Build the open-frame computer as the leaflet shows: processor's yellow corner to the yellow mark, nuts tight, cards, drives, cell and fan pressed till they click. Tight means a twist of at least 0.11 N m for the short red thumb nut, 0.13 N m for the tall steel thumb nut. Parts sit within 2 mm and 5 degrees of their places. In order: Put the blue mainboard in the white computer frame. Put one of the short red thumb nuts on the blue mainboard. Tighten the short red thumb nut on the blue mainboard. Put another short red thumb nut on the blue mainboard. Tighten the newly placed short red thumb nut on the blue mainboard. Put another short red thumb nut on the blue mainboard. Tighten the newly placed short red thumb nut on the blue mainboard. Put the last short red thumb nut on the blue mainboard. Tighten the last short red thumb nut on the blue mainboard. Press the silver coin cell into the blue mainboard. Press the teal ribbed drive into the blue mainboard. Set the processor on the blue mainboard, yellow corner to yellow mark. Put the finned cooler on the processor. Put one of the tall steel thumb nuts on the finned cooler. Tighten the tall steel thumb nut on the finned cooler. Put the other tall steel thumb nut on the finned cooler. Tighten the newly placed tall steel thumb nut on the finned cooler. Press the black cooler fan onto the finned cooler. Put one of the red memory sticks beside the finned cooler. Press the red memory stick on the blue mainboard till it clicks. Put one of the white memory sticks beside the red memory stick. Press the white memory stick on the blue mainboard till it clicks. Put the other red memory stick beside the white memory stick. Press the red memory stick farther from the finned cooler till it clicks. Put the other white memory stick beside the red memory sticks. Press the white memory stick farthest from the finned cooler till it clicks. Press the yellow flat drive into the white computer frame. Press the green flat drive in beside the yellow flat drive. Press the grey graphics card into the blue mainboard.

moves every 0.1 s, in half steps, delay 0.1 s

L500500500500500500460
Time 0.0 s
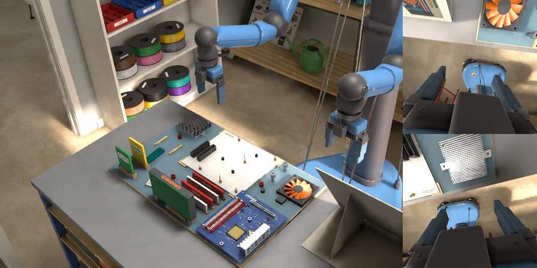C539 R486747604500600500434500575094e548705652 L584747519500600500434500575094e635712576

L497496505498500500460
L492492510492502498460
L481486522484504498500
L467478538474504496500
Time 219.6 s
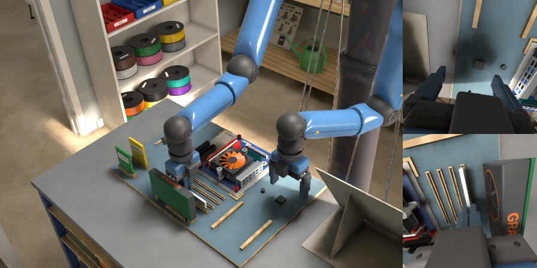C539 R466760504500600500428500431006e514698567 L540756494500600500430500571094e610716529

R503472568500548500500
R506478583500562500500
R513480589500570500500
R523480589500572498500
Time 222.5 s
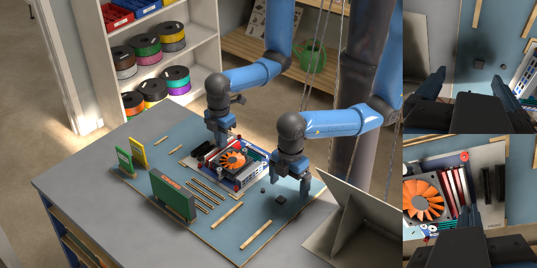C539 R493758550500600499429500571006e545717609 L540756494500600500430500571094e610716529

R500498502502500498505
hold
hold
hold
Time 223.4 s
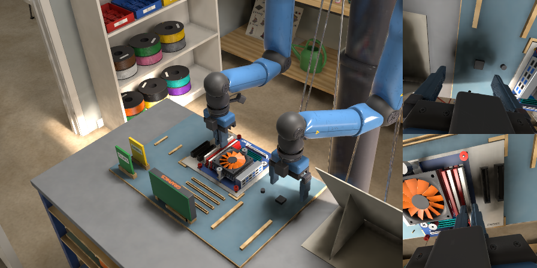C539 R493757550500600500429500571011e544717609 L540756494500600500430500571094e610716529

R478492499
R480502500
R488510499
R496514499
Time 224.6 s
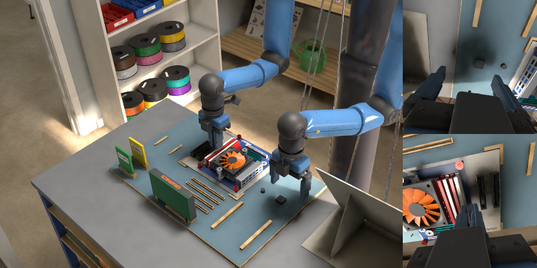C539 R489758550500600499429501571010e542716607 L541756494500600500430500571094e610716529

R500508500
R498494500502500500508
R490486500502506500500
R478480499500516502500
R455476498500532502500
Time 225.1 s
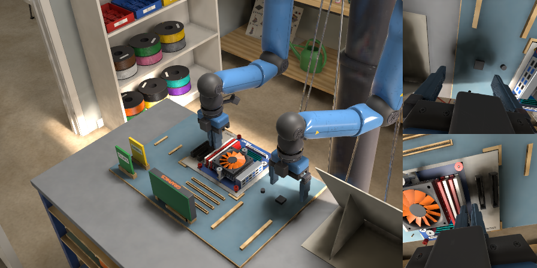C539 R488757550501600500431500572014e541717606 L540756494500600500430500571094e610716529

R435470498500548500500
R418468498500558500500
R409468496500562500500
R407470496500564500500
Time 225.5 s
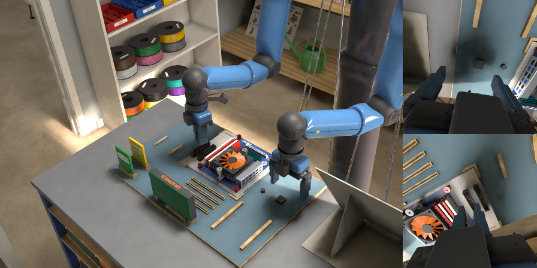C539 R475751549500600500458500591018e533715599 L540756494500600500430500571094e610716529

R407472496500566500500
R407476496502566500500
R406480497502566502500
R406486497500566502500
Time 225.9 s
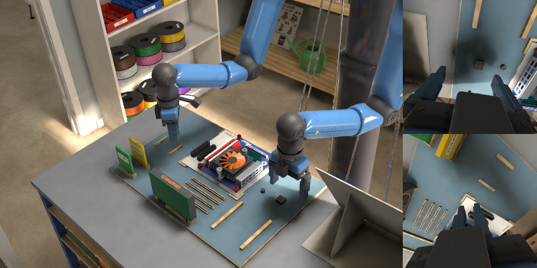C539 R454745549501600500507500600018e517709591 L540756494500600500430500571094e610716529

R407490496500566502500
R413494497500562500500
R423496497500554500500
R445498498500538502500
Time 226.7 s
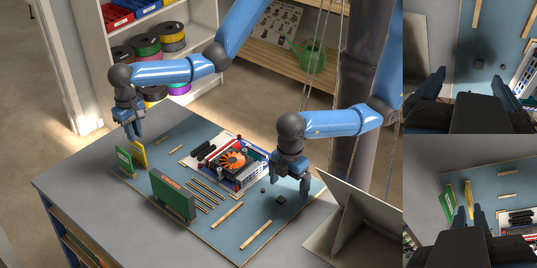C539 R425743548501600500571499570018e494695584 L540756494500600500430500571094e610716529

hold
R500516498
R500532498
R500538498
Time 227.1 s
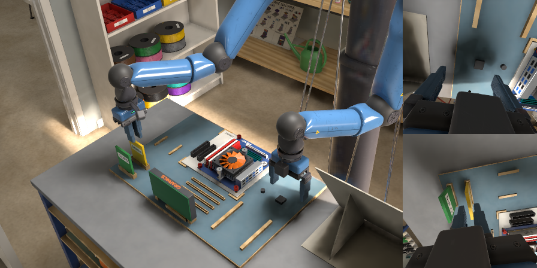C539 R425744548500600500571500571018e495696584 L540756494500600500430500571094e610716529

R500534498
R502520500
R502506500
R500500500
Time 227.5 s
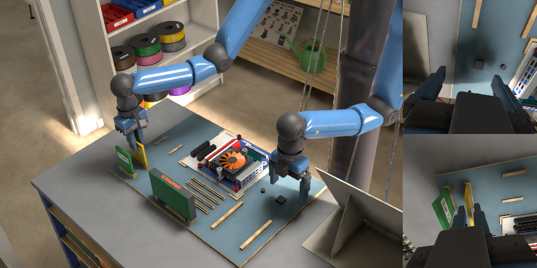C539 R425751547500600500571500571018e495696584 L540756494500600500430500571094e610716529

R500498500500500502482
hold
R500500500
hold
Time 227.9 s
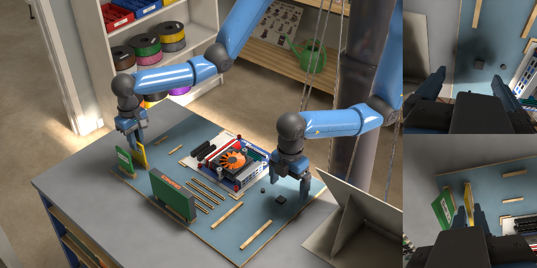C539 R425751547500600500571500571018e496697585 L540756494500600500430500571094e610716529

hold
hold
hold
hold
R500494500 L500494500
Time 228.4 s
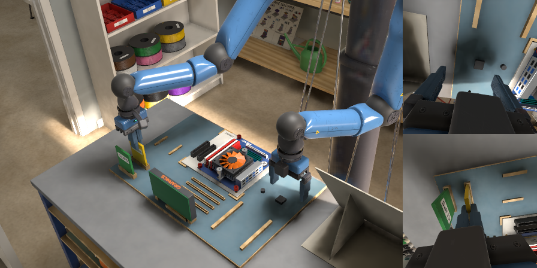C539 R425751547500600500571500571006e496697585 L540756494500600500430500571094e610716529

R500482500e500482500 L500482500e500482500
R500468500e500464500 L500468500e500466500
R502462500e500460500 L502464500e500460500
R502470500e500470500 L502472500e500470500
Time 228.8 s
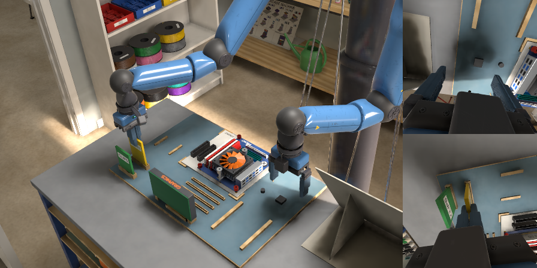C539 R425746547500600500571500571006e496693585 L540751494500600500430500571094e610712528

hold
hold
hold
hold
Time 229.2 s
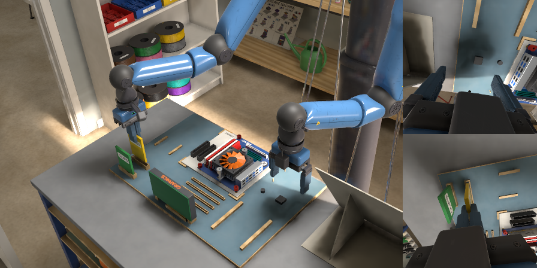C539 R425744547500600500571500571006e496689585 L540749494500600500430500571094e610708529

hold
R512494503500490500500
R528490504500478500500
R554488504500458500500
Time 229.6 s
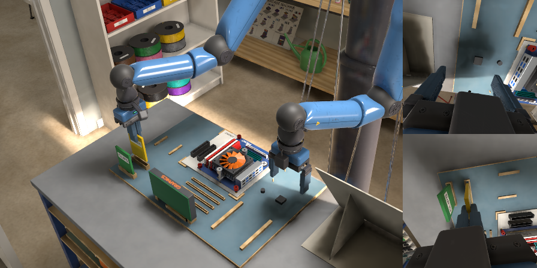C539 R426743547499600500567500574006e496690585 L540749494500600500430500571094e610708528

R574484506500442500500
R587484507500432500500
R594488509500424498500
R596494509502422498500
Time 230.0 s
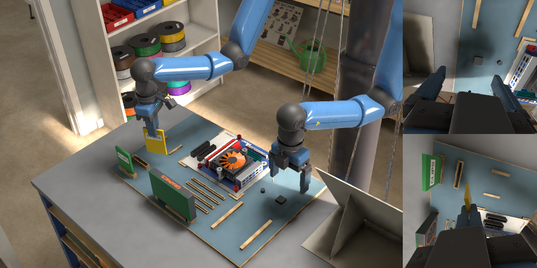C539 R443740549499600499527501596006e508698589 L540749494500600500430500571094e610708528

R596498509502422498500
R596504509500422498500
R594508509500424498500
R590510508500428500500
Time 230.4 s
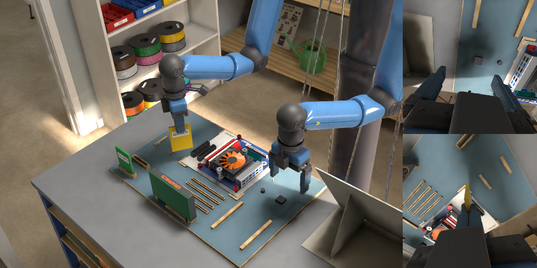C539 R464740551499600500469500595006e524705595 L540749494500600500430500571094e610708528

R583512506500434502500
R560512505500452500500
R534508504500470498500
R514504501500486498500
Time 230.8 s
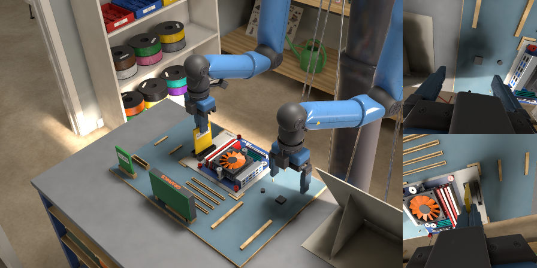C539 R479742552498600499434499575006e536708602 L540749494500600500430500571094e610708528

hold
hold
hold
R502502502
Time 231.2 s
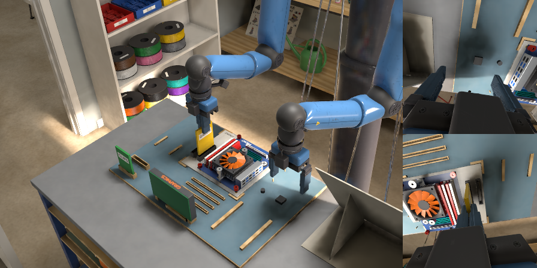C539 R480743552499600499429500570006e537708603 L540749494500600500430500571094e610708528

R502506502
R502512502
R500518500
R500520500
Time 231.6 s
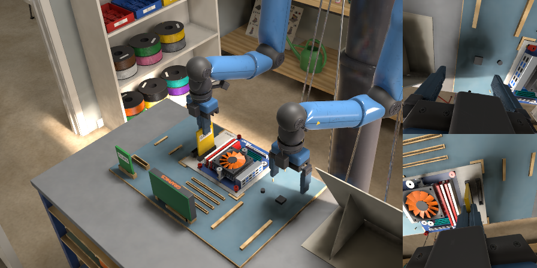C539 R481744552499600499429500571006e538708604 L540749494500600500430500571094e610708528

R500520500
R500518500
R500516500
R500516500
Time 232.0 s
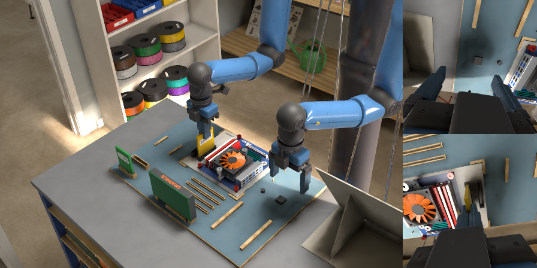C539 R481749552499600500429500571006e539709604 L540749494500600500430500571094e610708528

R500522500
hold
hold
L496500499
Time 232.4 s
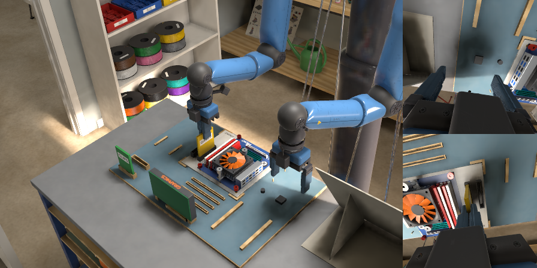C539 R481749552499600500429500571006e538708604 L541749494500600500430500571094e610708529

hold
hold
R502508500
R502496500
R502494500
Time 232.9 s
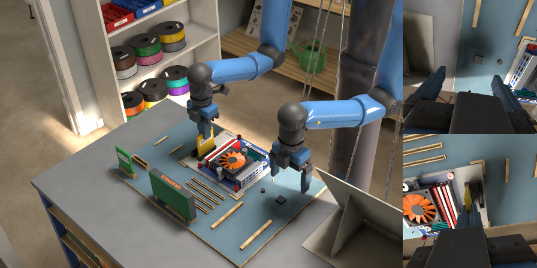C539 R481749552499600500429500571006e538709604 L540749494500600500430500571094e610708529

hold
hold
R502496500
R502498500500500500510
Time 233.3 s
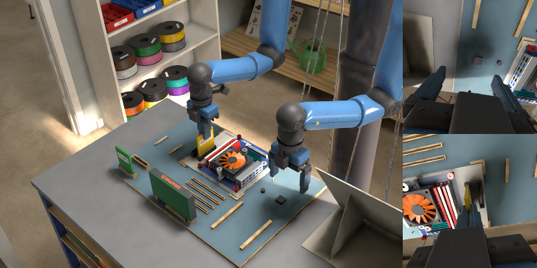C539 R481749552499600500429500571006e539709604 L540749494500600500430500571094e610708528

R502498500500500500509
hold
hold
hold
R500500500
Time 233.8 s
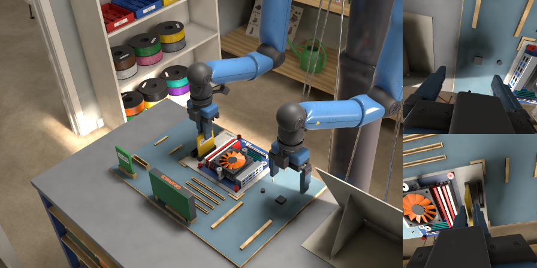C539 R481749552499600500429500571015e539709604 L540749494500600500430500571094e610708529

R500498500500500500503
R498486500
R496470499500502500500
R488462491500510502500
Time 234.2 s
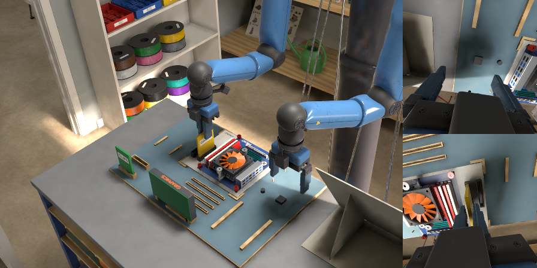C539 R481748552499600500429500571015e539709604 L540749494500600500430500571094e610708529

R476466480498520502500
R454480465500536500500
R433494452503550497500
R419498449501560496500
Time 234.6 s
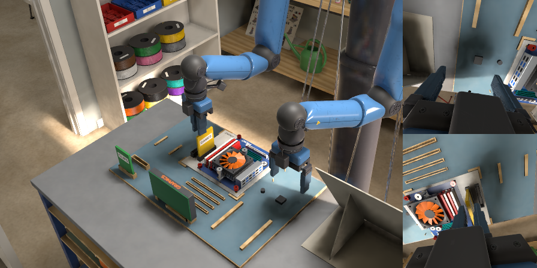C539 R475741548499600499442500581018e532707599 L540749494500600500430500571094e610708529

R412498452500564500500
R411500460500564502500
R407498467500566502500
R406498479498566500500
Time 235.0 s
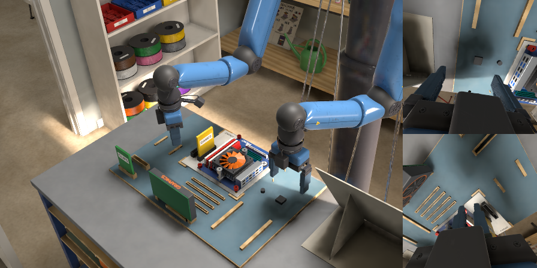C539 R456741537500600501485499599018e516700587 L540749494500600500430500571094e610708529

R404498489498566502500
R402502501500564502500
R400504508500564502500
R407506514500560502500
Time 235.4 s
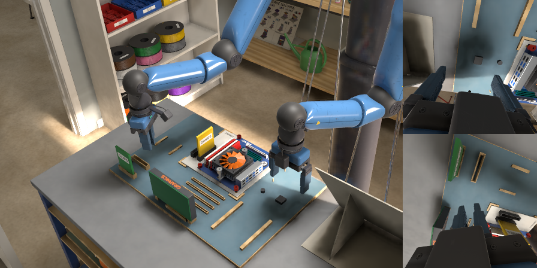C539 R435741535500600500535500594018e500690579 L540749494500600500430500571094e610708529

R419506515500552502500
R440504513500536502500
R463502508500522502500
R485502505500510502500
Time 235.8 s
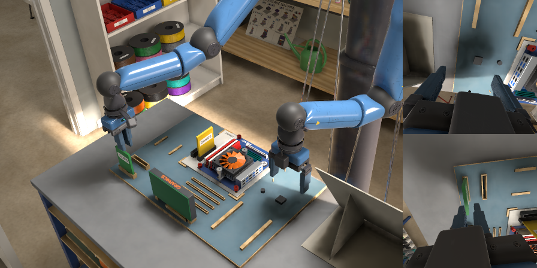C539 R417742537500600500567499574018e486677577 L540749494500600500430500571094e610708529

hold
R500500500500500500500
hold
hold
